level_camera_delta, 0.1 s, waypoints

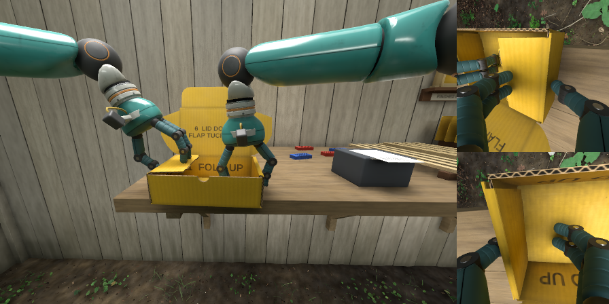R 44 149 325, 12 99 3, -99 12 7, 57, tips 0 -38 146, 12 37 146, -12 36 147. L -132 105 334, 49 87 4, -87 48 10, 55, tips 0 35 145, 12 -36 147, -12 -38 147. Base. Head 3 14. Camera 173, 0 24 97, 100 0 0

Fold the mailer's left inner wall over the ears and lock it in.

R499514498500500497513t500499500i500526500m500500500 L500520500499499526493t500497500i500501500m500506500 B500500500 E502500
